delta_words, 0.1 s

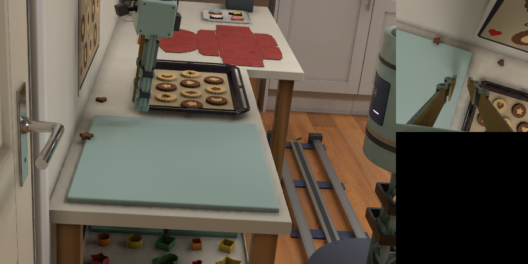R -94 531 1452, -10 100 1, -18 -2 98, 38. Camera 1399, 3 39 92, 100 -7 0

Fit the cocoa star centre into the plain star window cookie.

R left 34 down 1 near 47 tipnear 1 cw 2 tipleft 2
